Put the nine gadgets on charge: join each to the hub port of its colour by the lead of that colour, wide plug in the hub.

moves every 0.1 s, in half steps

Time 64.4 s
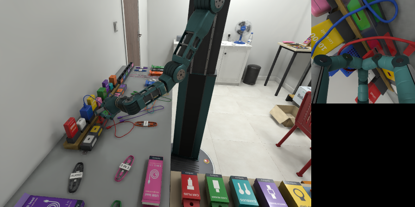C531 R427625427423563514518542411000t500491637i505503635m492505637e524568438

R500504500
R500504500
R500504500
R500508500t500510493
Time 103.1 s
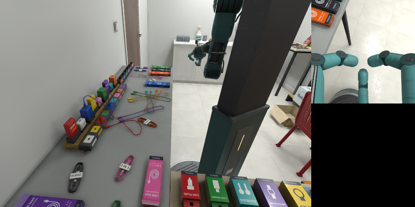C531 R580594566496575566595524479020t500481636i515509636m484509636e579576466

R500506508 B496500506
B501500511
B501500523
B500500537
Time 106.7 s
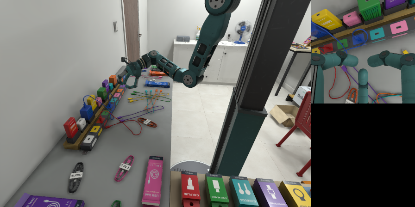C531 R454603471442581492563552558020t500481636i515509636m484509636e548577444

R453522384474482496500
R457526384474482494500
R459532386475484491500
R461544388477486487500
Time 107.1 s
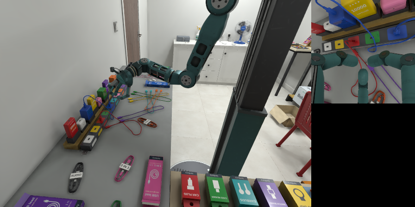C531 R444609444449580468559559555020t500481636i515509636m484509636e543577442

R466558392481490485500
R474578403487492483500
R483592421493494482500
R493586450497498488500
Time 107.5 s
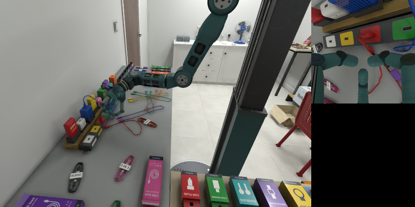C531 R439626425461583459563556553020t500481636i515509636m484509636e536575439

R499568476500500494500
R502540494
hold
hold
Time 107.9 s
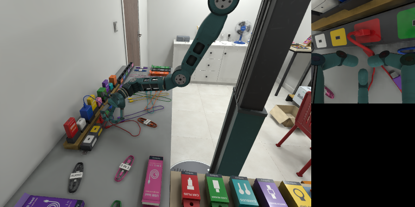C531 R439633423462583459564555553020t500481636i515509636m484509636e533574439

hold
R506504494490498495500
R511508485479496489500
R515510483473496488500
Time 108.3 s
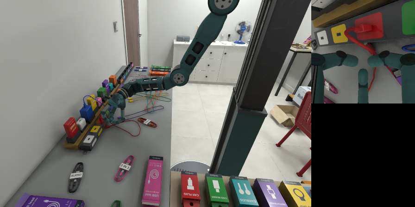C531 R441634421467581451566557549020t500481636i515509636m484509636e531573440

R515512485473496490500
R512516491
R506520496494498498500
R502518496
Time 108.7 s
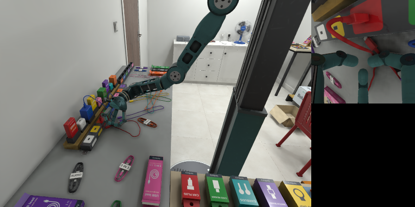C531 R443637419471576442567559544020t500481636i515509636m484509636e527571442

R502512494
R507506488
R513502483
R519500477
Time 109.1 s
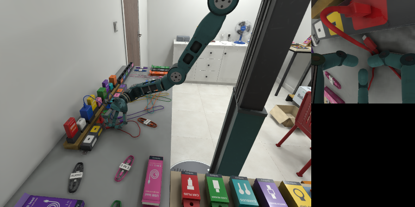C531 R445638417471576442567559544020t500481636i515509636m484509636e528572441

R519500475
R517500475
R513500479i501501501
R511500485
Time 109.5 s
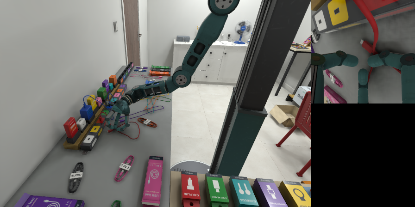C531 R448638412471576443567559544020t500481636i516509636m484509636e533574438

R506500492502500500500
R494494504516500503500
R483488515532500506500
R477486521541502508500
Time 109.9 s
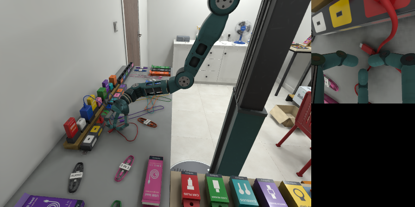C531 R446637414469583454566554553020t500481636i516509637m484509636e536575437

R479492521539502508500
R487496515526500506500
R494500506
Ri500500499
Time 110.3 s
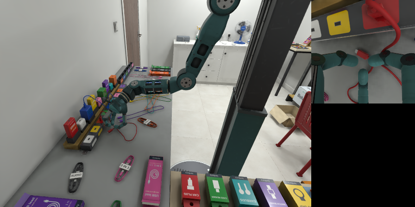C531 R444636416466588468564547560020t500481636i516509637m484509636e538576435

hold
R500500500500500502500
R494496504507492516500
R488494507514484531500
R486492509516480541500
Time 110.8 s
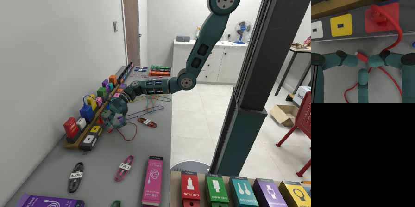C531 R442636417458586470556551566020t500481636i516509636m484509636e539576435

R486492509516480541500
R485492511516480541500
R485494511516482539500
R488506507509488525500
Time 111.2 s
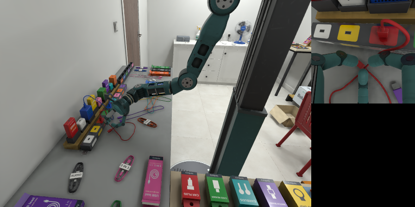C531 R439634419439574472531555578020t500481636i516509636m484509636e540577436

R496516502
R502518498
R510512493
R519504485
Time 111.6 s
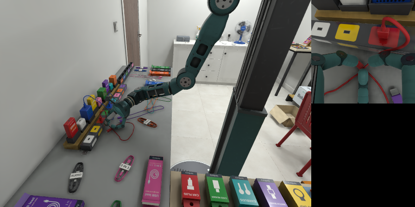C531 R439637419436572472526555579020t500481636i516509636m484509636e538576436

R529502478
R531500478
R527500480500500498500
R512492491495502484500
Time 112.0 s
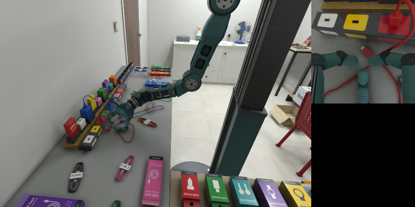C531 R445637415437572472527554579020t500481636i516509636m485509636e545578434

R496488502490502469500
R486492509486502461500
R484506509485504457500
R486508509485504457500
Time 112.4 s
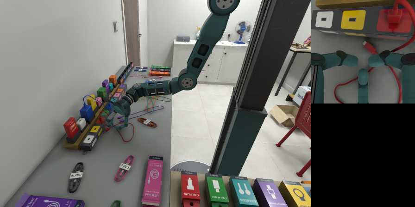C531 R444636416456583466542553574020t500481636i516509636m484509636e538576436

R488502509488502461500
R494498506493502474500
hold
hold
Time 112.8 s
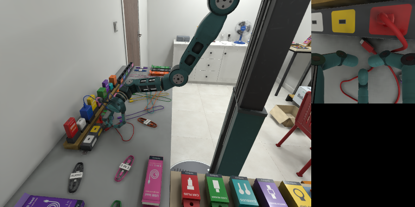C531 R443637417472588461553548570020t500481636i516509636m484509636e530573438

hold
hold
hold
R498502498
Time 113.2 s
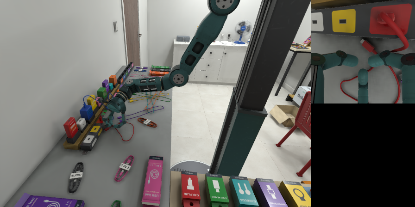C531 R443637417471588462552548570020t500481636i516509636m484509636e530573438

hold
hold
hold
R498496502484504493500
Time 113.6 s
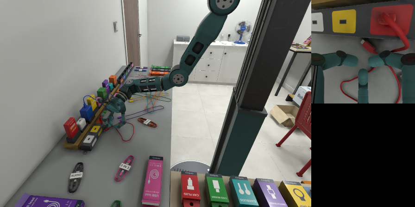C531 R443637416472588461553548570020t500481636i516509636m484509636e529573438

R494492502467510488500
R492492502459514486500
R494496502461514486500
R496506502473508492500i500500501
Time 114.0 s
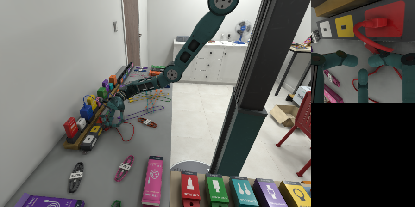C531 R442635416475578443562558552020t500481636i516509636m484509636e523569442

R500516500
R504518496
R506512494i499500500
R512506491
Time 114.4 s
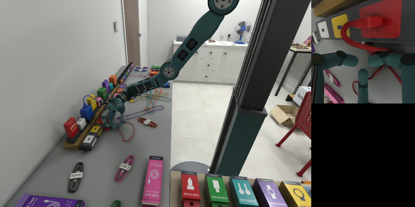C531 R442638416475576440563560549020t500481636i516509636m484509636e519567444

R519504485
R525504479
R527502476
R525502479i501501501
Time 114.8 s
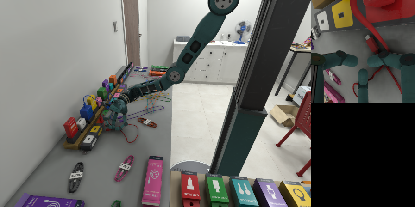C531 R446638412475576440563560549019t500481636i515509636m484509636e526571441

R521504481
R517504485
R512502491502498500500
R502496500514488505500
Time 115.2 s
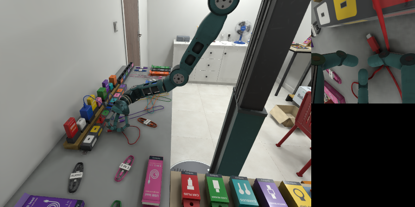C531 R448638410475577441562560551020t500481636i515509637m484509636e530573439

R492490508529476510500i501501501
R485490515539470516500
R481494517537470516500
R487498513525480509500i500500499
